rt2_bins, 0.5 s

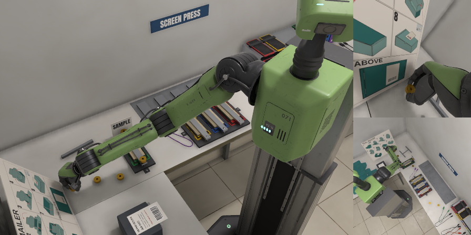R 482 -548 36, -1 0 -100, 26 -97 0, 20, tips 15 30 124, 24 65 126, 6 64 125, -10 43 56. Base. Camera 756 250 1128, -51 -49 -70, -69 72 -1

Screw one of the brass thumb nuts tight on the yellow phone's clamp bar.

0 99 162 144 113 125 166 242 128 128 128 128 128 128 128 128 128 128 128 128 128 128 128
